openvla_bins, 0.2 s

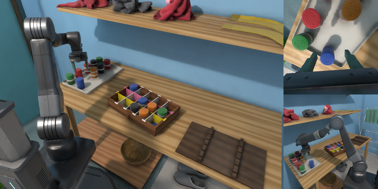R -421 -173 1298, -1 80 60, 99 -7 10, 74. Base. Camera 768, 1 -80 -60

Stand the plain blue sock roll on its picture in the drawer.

122 146 113 128 128 128 171 128 128 128
